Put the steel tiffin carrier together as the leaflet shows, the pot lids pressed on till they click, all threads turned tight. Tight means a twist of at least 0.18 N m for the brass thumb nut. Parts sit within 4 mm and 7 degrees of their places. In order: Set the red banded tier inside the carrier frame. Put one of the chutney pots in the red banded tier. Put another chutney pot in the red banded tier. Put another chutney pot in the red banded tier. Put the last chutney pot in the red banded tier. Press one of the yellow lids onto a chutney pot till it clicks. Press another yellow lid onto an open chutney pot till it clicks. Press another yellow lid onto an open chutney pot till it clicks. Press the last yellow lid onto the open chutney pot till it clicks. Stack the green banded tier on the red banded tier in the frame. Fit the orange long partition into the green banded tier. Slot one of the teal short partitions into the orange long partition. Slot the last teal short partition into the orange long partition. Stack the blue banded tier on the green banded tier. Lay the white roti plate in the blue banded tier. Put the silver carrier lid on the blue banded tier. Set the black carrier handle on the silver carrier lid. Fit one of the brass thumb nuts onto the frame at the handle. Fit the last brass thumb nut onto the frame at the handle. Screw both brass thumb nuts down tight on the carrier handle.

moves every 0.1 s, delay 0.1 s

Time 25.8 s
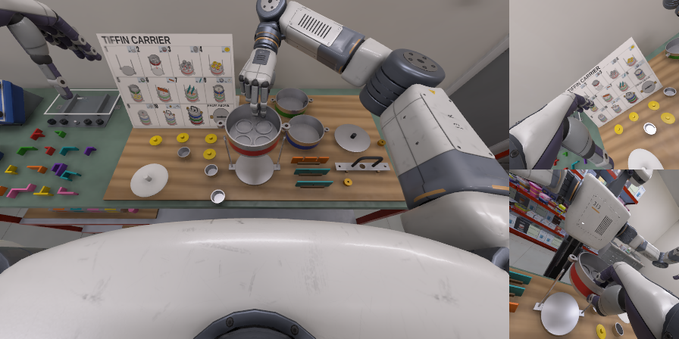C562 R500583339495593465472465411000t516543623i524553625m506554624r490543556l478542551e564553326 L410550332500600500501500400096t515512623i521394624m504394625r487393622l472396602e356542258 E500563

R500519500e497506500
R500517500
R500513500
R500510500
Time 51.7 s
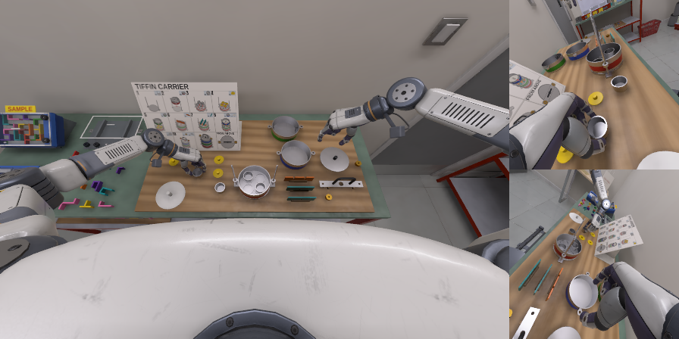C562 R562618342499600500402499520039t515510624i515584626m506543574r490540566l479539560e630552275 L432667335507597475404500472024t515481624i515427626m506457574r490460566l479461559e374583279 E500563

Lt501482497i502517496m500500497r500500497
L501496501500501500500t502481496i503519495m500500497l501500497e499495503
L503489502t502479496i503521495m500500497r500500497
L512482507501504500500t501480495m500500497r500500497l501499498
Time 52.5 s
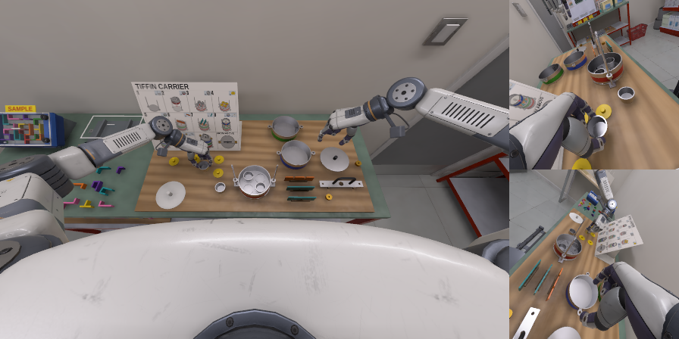C562 R562618342500600500402500520039t515510624i515584626m506543574r490540566l479539560e631552275 L445658342503597476401500489022t515479624i516429626m506457567r491460560l479460554e381582290 E500563

L551485513502521500500e537501537
L547487505502521500500e535499532
L545488498501521500500m500499498r500499499l500499498
L541489491500521501500
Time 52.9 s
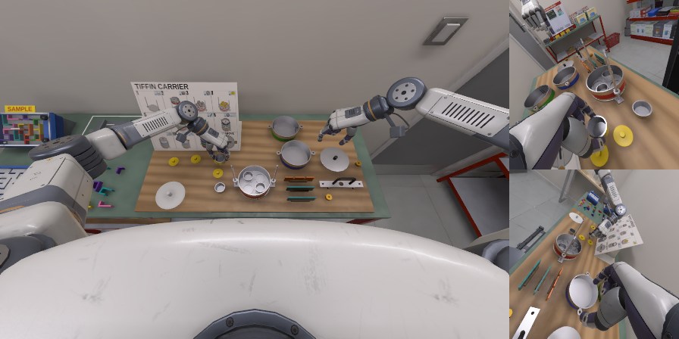C562 R562618342500600500402500520039t515510624i515584626m506543574r490540566l479539560e630552274 L461654345497597478401500514022t515480624i515429625m506457564r490460558l478459552e391582300 E500563

L540490485500521501500
R500500500 L537491478500521500500m500499499r500499499
L535493470499521500500
L532494462498521501500
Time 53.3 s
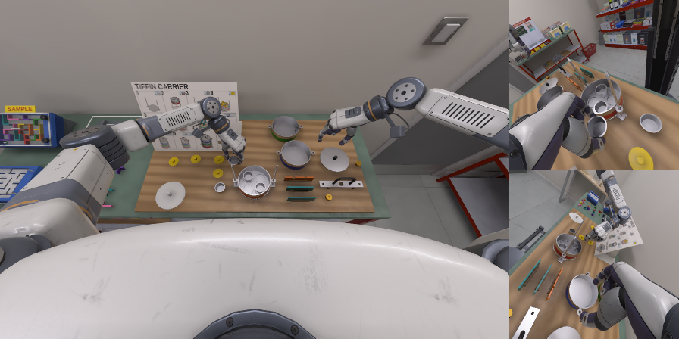C562 R562618342500600500402500520039t515510624i515584626m506543574r490540566l479539560e630552274 L477650337490597479410500544023t515480624i515429625m506455562r490458556l478459551e404583309 E500563

L530495455498521501500r500498499e518501508
L525498454498519501500e515502506
Re500496500 L520503458498516500500e513504503
L513512469498511500500
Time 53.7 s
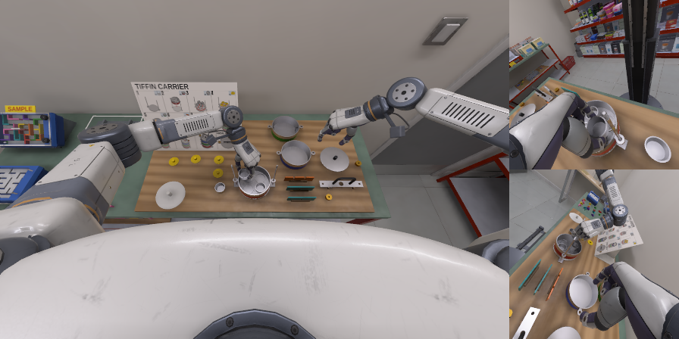C562 R562618342499600500402500520039t515510624i515584626m506543574r490540566l479539560e630552275 L486648323483597481423500564023t515480624i515429625m506455562r490457556l478459551e409583311 E500563

L507522483499506500500
L502529494
L500530498
L500522500
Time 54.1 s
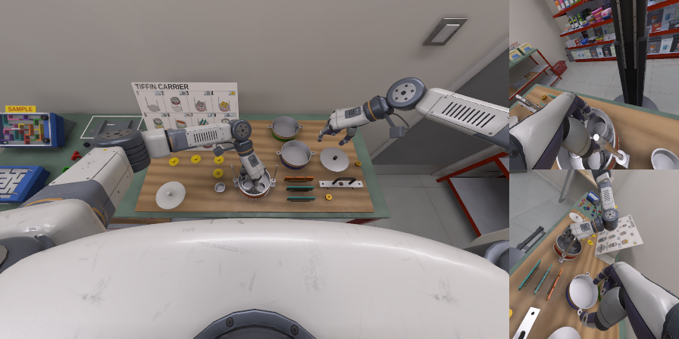C562 R562618342499600500402500520039t515510624i515584626m506543574r490540566l479539560e630551275 L489659316482596481428500570023t515480624i515429625m506455562r490457556l478459551e415589310 E500563

L500512500
hold
hold
hold
L500502500
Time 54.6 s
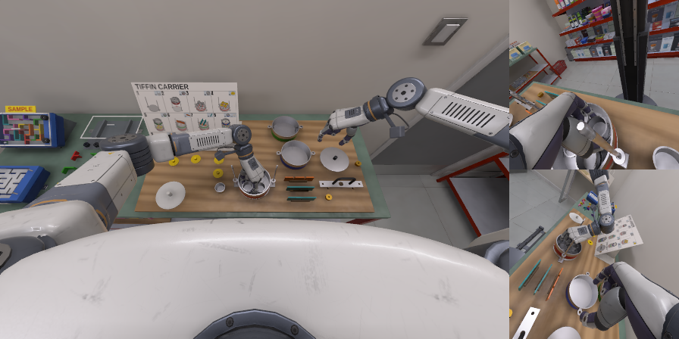C562 R562618342499600500402499520039t515510624i515584626m506543574r490540566l479539560e630551275 L489662316482597481428500570023t515480624i515429625m506455562r490457556l478459551e415590309 E500563

L500505500
L501508499
L501507499
L500505500
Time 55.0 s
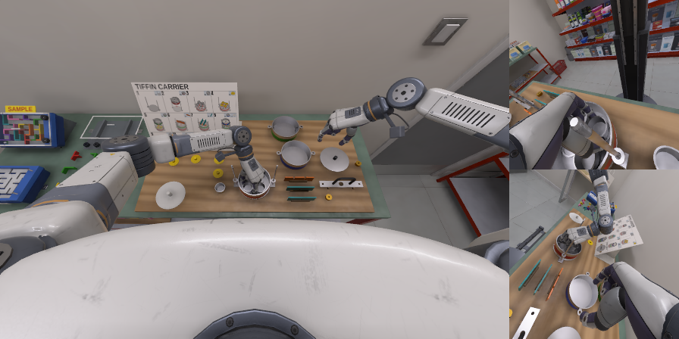C562 R562618342499600500402500520039t515510624i515584626m506543574r490540566l479539560e630551275 L489664316482596481428500570023t515480624i515429625m506455562r490457556l478459551e416591308 E500563

hold
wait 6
Lt500490498i501511498
L500497500t500499500i500501500
L500490500t500502500i500498500
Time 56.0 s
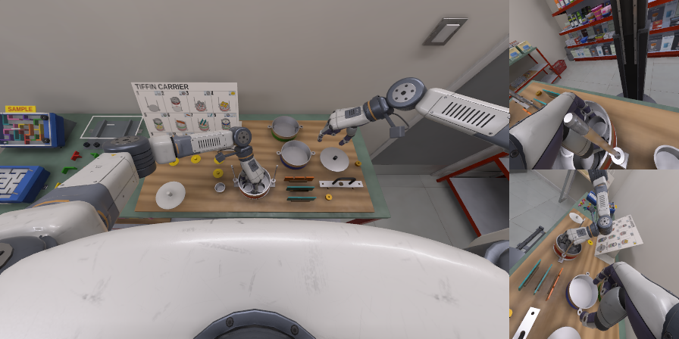C562 R562618342499600500402499520039t515510624i515584626m506543574r490540566l479539560e630551275 L489664316482597481428500570023t515480624i515429625m506455562r490457556l478459551e416592308 E500563

L500479500t500504500i500496500
L500464500t500510500i500489500m500501503r500501502l500501501e489483507
L500450500i500489500m500501506r500504504l500502505e487477510
L500442500t500505500i500494500r500501505l500501504e486473510
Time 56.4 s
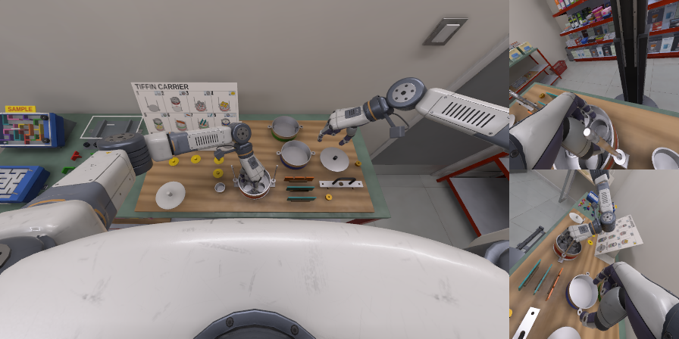C562 R562618342499600500402499520039t515510624i515584626m506543574r490540566l479539560e630551275 L489657316482597481428500570031t514485624i515423626m506455563r490457556l478459551e414589309 E500563

L500440500m500500506r500501503e488474509
L499442500500501499500t501499500m500500506r500499504l501501504e490475508
L497445500l501501504e489476506
L490456500501502498500r500499503l501501504
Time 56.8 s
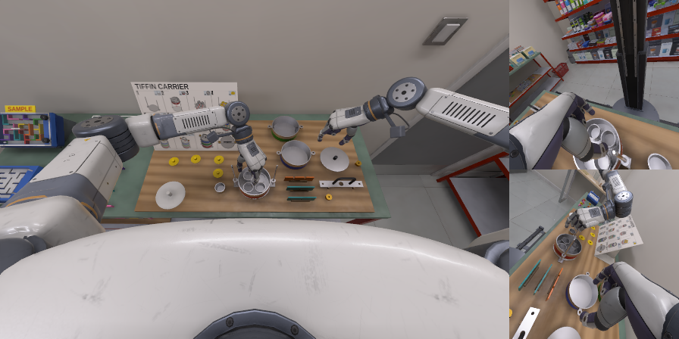C562 R562618342499600500402499520039t515510624i515584626m506543574r490540566l479539560e630551275 L489632316483597482429501570039t515490624i515417626m506456572r490459562l479461557e408576314 E500563

L482468500502504497500m500500501r500500502
L472484500503507495500l500500501
L463497499504509493500
L455513499506511491500r500501501
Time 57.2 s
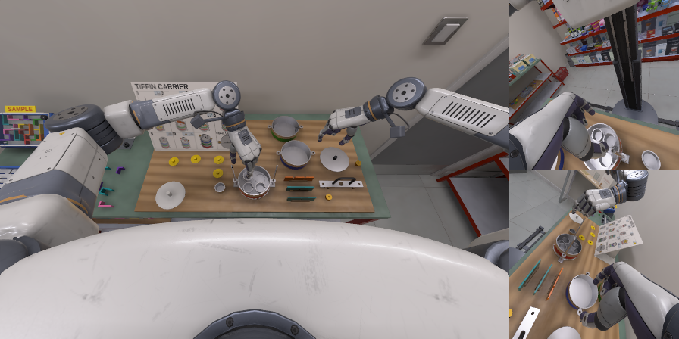C562 R562618342499600500402499520039t515510624i515584626m506543574r490540566l479539560e630551275 L481621316487598486433501575038t515490624i515417626m506456574r490459565l479461560e398572310 E500563

L452525499507511491500
L455536500507511492500e467506472
L461544500506509493500e474506475
L474548500504507496500e487512482
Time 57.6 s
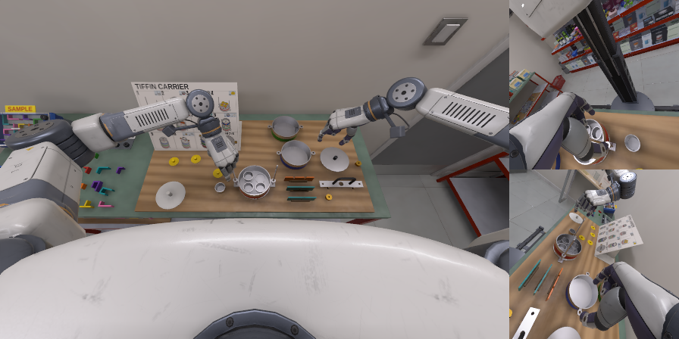C562 R562618342499600500402499520039t515510624i515584626m506543574r490540566l479539560e631551275 L466629316496600495444502583038t515490624i515417626m506456574r490460566l479461560e388574302 E500563

L485551500502504498500e497517488
L495553501e507520495
L498554501
L501544500501500500500
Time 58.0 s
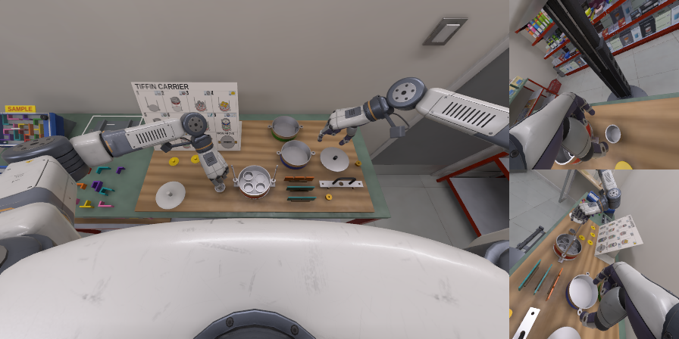C562 R562618342499600500402500520039t515510624i515584626m506543574r490540566l479539560e630551275 L459651317500600499449501586038t515490624i515417626m506456574r490460566l479461560e386582296 E500563

L500531500
L500516500
hold
hold
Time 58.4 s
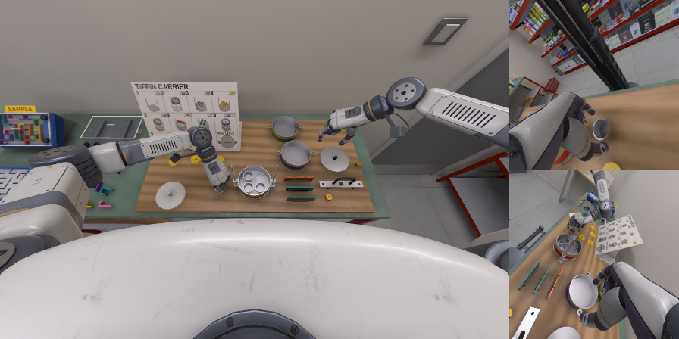C562 R562618342500600500402500520039t515510624i515584626m506543574r490540566l479539560e630551275 L458662317500600500449500586038t515490624i515417626m506456574r490460566l479461560e388585296 E500563

hold
hold
L500505500t500495500i501504500
L501510500
L501514500i500504500
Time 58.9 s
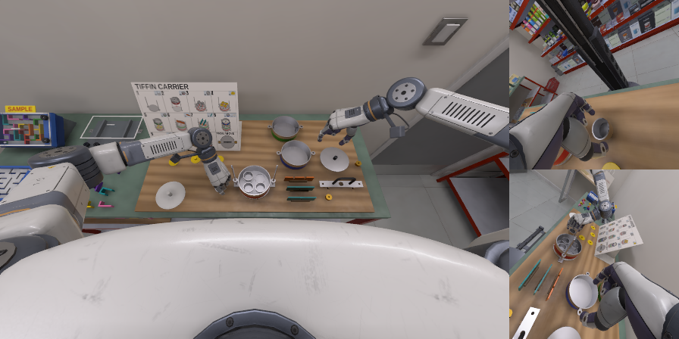C562 R562618342499600500402499520039t515510624i515584626m506543574r490540566l479539560e630551275 L459663317500600500449500586035t515487624i515419626m506456574r490460566l479461560e389586296 E500563

L501512500t500496500i500505500
L500508500i500505500
Lt500496500i500506500
Lt500496500i500506500
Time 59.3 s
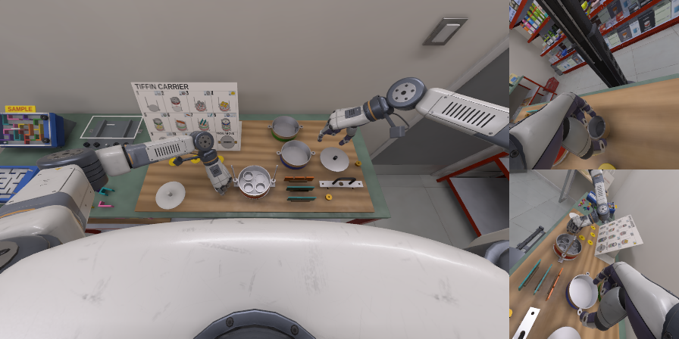C562 R562618342499600500402499520039t515510624i515584626m506543574r490540566l479539560e630551275 L459667317500600500449500586027t515483624i515425626m506456574r490460566l479461560e390588296 E500563

Lt500496500i500506500
L500500500t500499500i500503499
Lt500492499i501509498m500500499r500500499l500499499
Lt501484497i502516496m500500497r500500497l501500497
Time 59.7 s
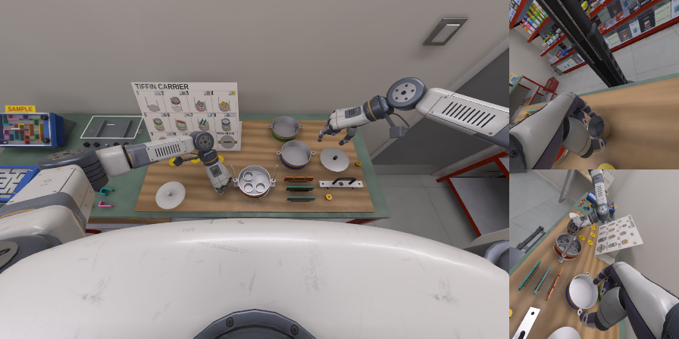C562 R562618342499600500402499520039t515510624i515584626m506543574r490540566l479539560e630551275 L459667317500600500449500586024t515481625i515428626m506456574r490460566l479461560e390588296 E500563

L500495500t501479495i502520495l501500497
L500485500m500500497r500500497l501500497
L500470500t501479495i502520494m500500497r500500497l501500497
L500456500t502480495i503521494m500500497e488480503
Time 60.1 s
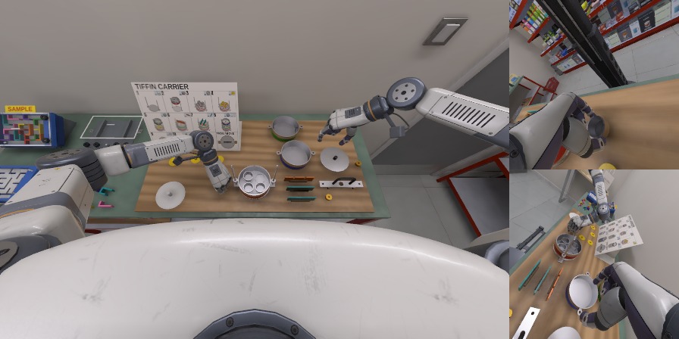C562 R562618342499600500402499520039t515510624i515584626m506543574r490540566l479539560e630551275 L459664317500600500449500586022t515479624i515429625m506456570r491460562l479461556e389586296 E500563

L501446499m500500497r499500497l500500498e487476504
L503441498499499500500e488475504
L510442496499498500500m500500497r500499497l500499498e492479505
L519446493499497500500e499482509
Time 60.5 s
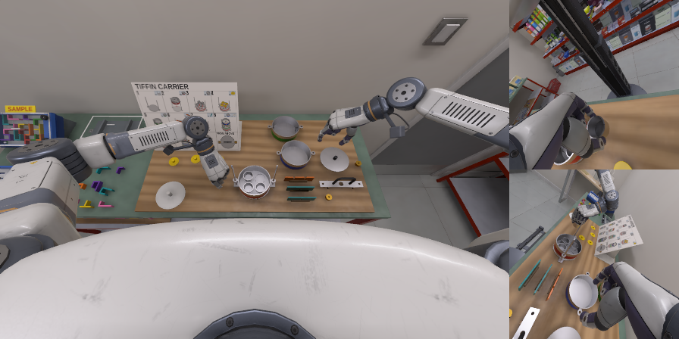C562 R562618342499600500402499520039t515510624i515584626m506543574r490540566l479539560e630551275 L460643316500600500448500586022t515480624i515429625m506456567r490460559l479461553e384577297 E500563

L530452490500496500500t501480495m500500497r500499498
L540460489500494500500m500499498r499499499l500499499
L546473493499493500500
L549485500499492500500
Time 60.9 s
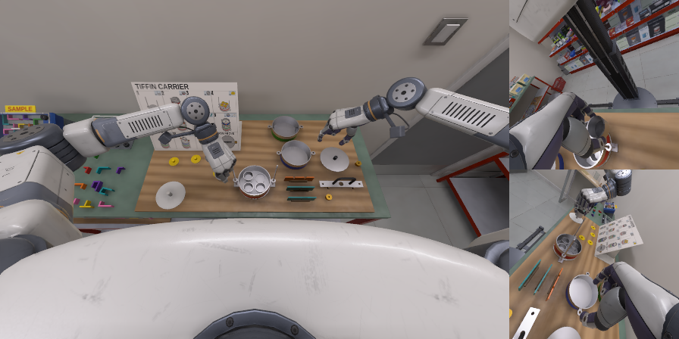C562 R562618342500600500402500520039t515510624i515584626m506543574r490540566l479539560e630551275 L472625313500600500443500582022t515480624i515429625m506455563r490459557l479459552e389573303 E500563

L549498510499491500500r500499499l500499499
L547509518500491500500
L542521525500492500500e537509517
L536532528500493500500
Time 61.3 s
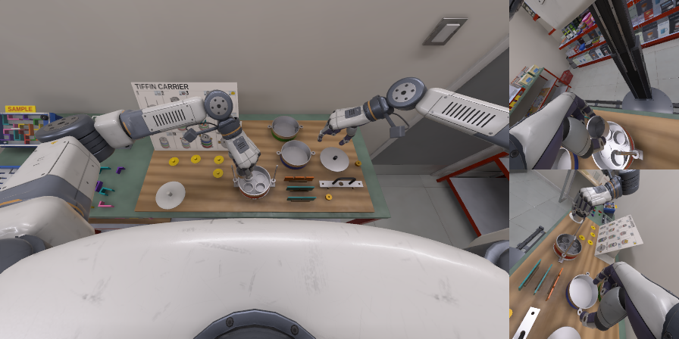C562 R562618342500600500402500520039t515510624i515584626m506543574r490540566l479539560e630551275 L488624316500600499435501576022t515480624i515429625m506455563r490458556l478458551e399576309 E500563

L528542529501494499500
L521550524501495499500
L512555518
L505557509
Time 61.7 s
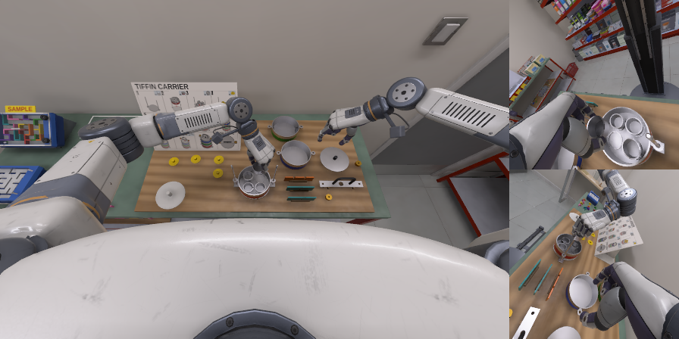C562 R562618342500600500402500520039t515510624i515584626m506543574r490540566l479539560e630551275 L500639326500600499429501570022t515480624i515429625m506455563r490458556l478458551e412582313 E500563

L501552504e513520492
L500540500e509514494
L500524500
L499511500
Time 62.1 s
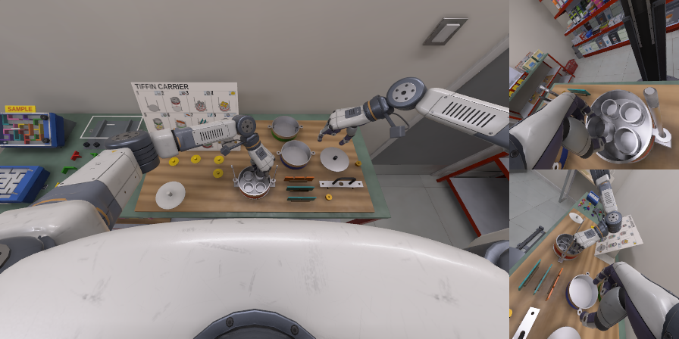C562 R562618342500600500402500520039t515510624i515584626m506543574r490540566l479539560e630551275 L502660329500600499429501570022t515480624i515429625m506455563r490458556l478458551e419591310 E500563

L499503500500499500500
L500500500
hold
hold
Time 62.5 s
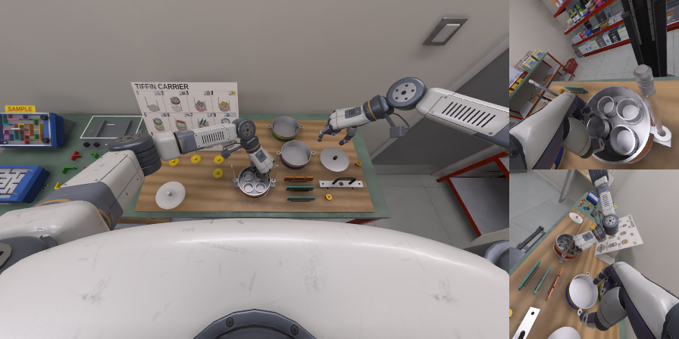C562 R562618342499600500402499520039t515510624i515584626m506543574r490540566l479539560e630551275 L501661329500600499428501569022t515480624i515429625m506455563r490458556l478458551e419591310 E500563

L501502500501500500500
L502505499502500500500
L502508499
L501508499
L500506500
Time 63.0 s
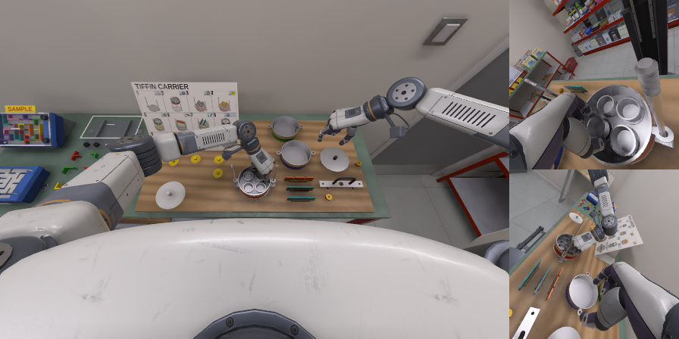C562 R562618342499600500402499520039t515510624i515584626m506543574r490540566l479539560e630551275 L502663329500600501428499569022t515480624i515429625m506455563r490458556l478458551e420592309 E500563

hold
hold
hold
L500499501t500490498i501511498
L500497501t500499500i500501500
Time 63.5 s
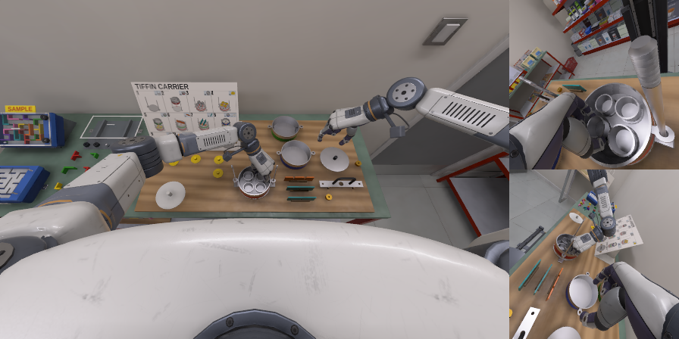C562 R562618342499600500402499520039t515510624i515584626m506543574r490540566l479539560e630551275 L502665329500600501428499569022t515480624i515429625m506455563r490458556l478458551e420593309 E500563

L500489500t500502500i500498500
L500480500t500504500i500496500
L500465500t500510500i500489500m500501503r500501502l500501501
L500453500t500516500i500483500m500501506r500503503l501503503
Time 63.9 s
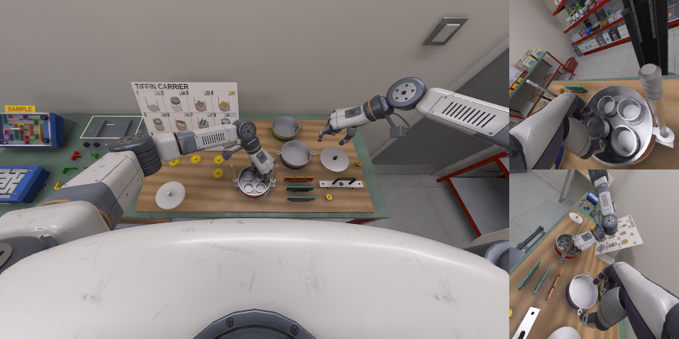C562 R562618342499600500402499520039t515510624i515584626m506543574r490540566l479539560e630551275 L502659329500600501428499569028t515483624i515425625m506455563r490458556l478458551e418590310 E500563

L500444500t500511500i500487500m500502507r500501506l501502505e488475511
L500442500t500505500m500500506r500501504e489472512
L500443500i500499500m500500505r500500503l500500502
L500446500r500500502l500500502
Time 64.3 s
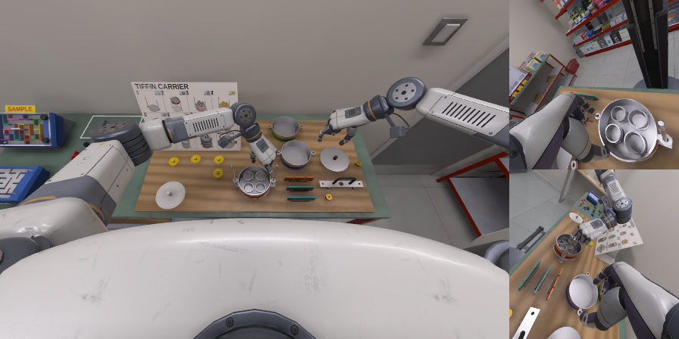C562 R562618342499600500402499520039t515510624i515584626m506543574r490540566l479539560e630551275 L502638329500600501428499569048t515496624i515410626m506457571r490460562l479461556e414580314 E500563

L500457500r500500502
L500470500r500500502l500500502
L500484500r500500502
L500494500r500500502l500500502
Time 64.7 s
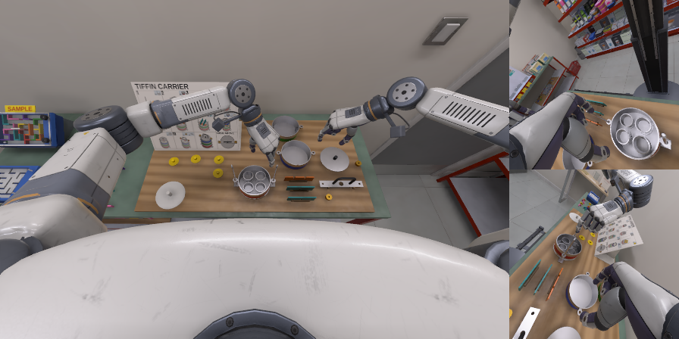C562 R562618342499600500402499520039t515510624i515584626m506543574r490540566l479539560e630551275 L502623329500600501428499569048t515496624i515410626m506457574r490460564l478461558e413575316 E500563

hold
Ll501500501
hold
Li501499500m500500501
Lt500504500i503495500m499499512
Lt500509500i505489500m498487534
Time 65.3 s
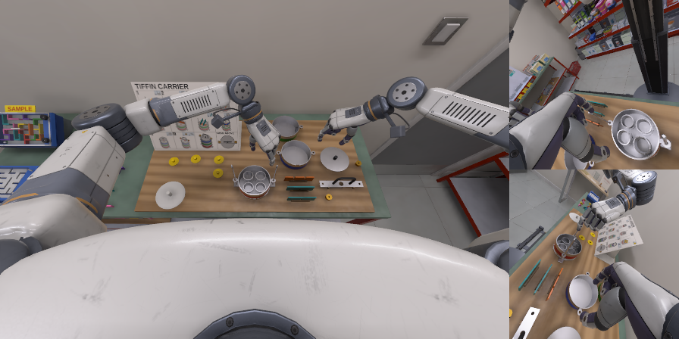C562 R562618342499600500402499520039t515510624i515584626m506543574r490540566l479539560e630551275 L502622329500600501428499569048t515496624i515410626m506457575r490460566l479461560e413575316 E500563

Lt500513499i506487499m499456547
Lt500512498i506490498m501443535
Lt500507499m502454514
Lm501477501
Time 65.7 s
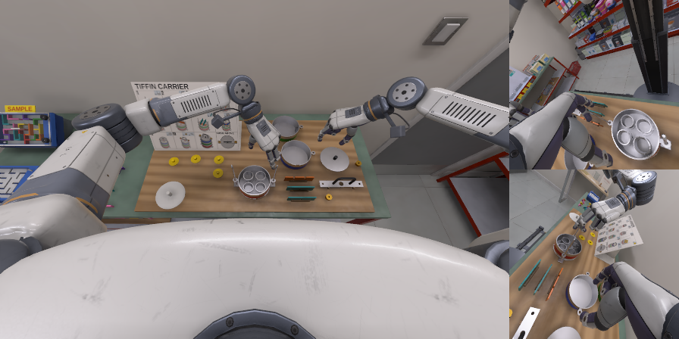C562 R562618342499600500402499520039t515510624i515584626m506543574r490540566l479539560e630551275 L502622329500600501428499569094t515510623i523395624m506408626r490460566l479461560e413575316 E500563

hold
hold
L491502501500498500500t500489502i500517502m500512500
L480505503500494500500m500512500
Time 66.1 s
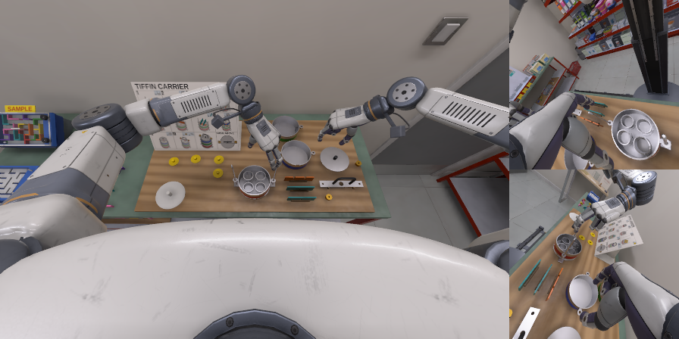C562 R562618342499600500402499520039t515510624i515584626m506543574r490540566l479539560e630551275 L502622329500600501428499569096t515512623i524395624m506395625r490460566l479461560e412575316 E500563

L465509505500490500500t500486501i500513501m500511500e464500484
L454512507500486499500t500490500i500510500m500512500e456500478
L447516508499484499500t500492500i500510500m500512500e452500472
L446519508499484500500t500491500i500509500m500512500
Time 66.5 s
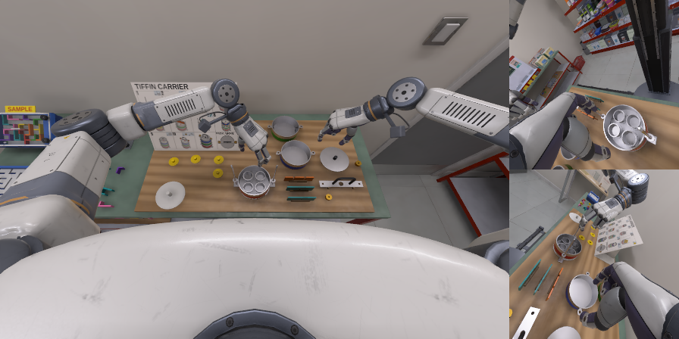C562 R562618342499600500402499520039t515510624i515584626m506543574r490540566l479539560e630551275 L491625330500600501420499561069t515496625i524413626m506410626r490460566l479461560e401575311 E500563

L448522507499485500500t500491500i500511500m500512500
L450525507500485500500t500492500i500512500m500512500
L452529507500485500500t500491499i500507499m500505499
L456533507500486500500t500490499i500504499m500505499
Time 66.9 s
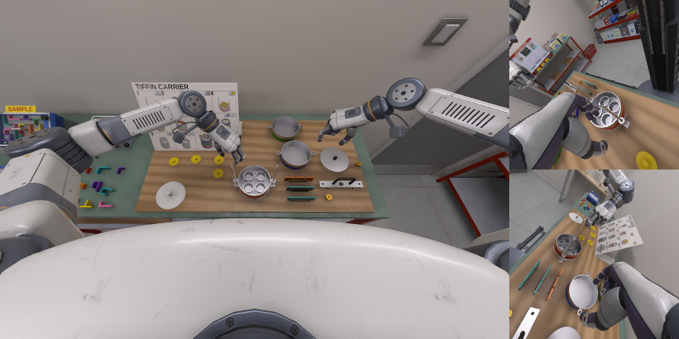C562 R562619342499600500402499520039t515510624i515584626m506543574r490540566l479539560e630551275 L468635333501600500408501540041t515485625i524430626m506428626r490460566l479461560e382577295 E500563

L463539506500489500500t500500499i500502500m500502500
L471544505500491500500t500496499i500505499m500505499r500500499l500500499e492509485
L483548503t500497500i501500500m500502500r500500501l500501500
L492548501500498501500i500499500r500500501l500500501
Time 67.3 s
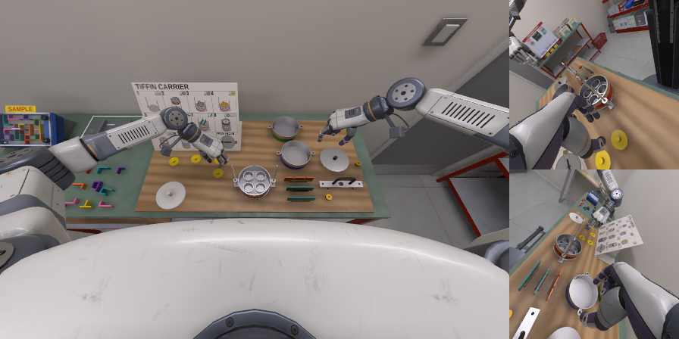C562 R562618342500600500402500520039t515510624i515584626m506543574r490540566l479539560e631552275 L455650336501600500403501526030t515479624i524434625m506432624r490460565l479461559e379580289 E500563

L499540500t500497501l500500501
L500528500t500495499i499503499m500503499r500500499l500500499
L500515500t499500500i500499500m500499500r500500499l500500499
Lt499500500
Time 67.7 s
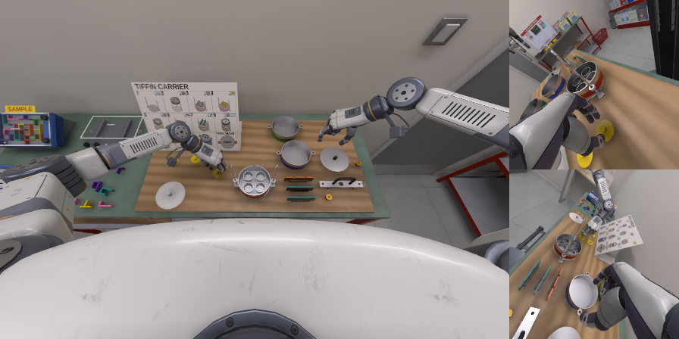C562 R562618342499600500402499520039t515510624i515584626m506543574r490540566l479539560e630551275 L453664336500600500403500525025t515473624i523434625m506434624r490460566l479461559e382586288 E500563

Lt500501501
Lr500500501
Ll500500501
L501502501500499500500t500494500i500504501m500504501
L501506501
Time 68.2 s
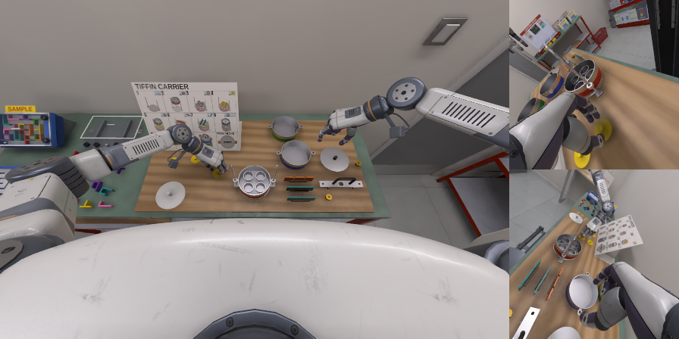C562 R562618342499600500402499520039t515510624i515584626m506543574r490540566l479539560e630551275 L453665336500600500403500525028t515474625i524432625m506431625r490460566l478461560e382586288 E500563

L501509501t500494500i500506500m500505500
L500510501t500495500i500507500m500506500
L500508500t500495500i500507500m500505500
L500504500t500495500i500507500m500505500
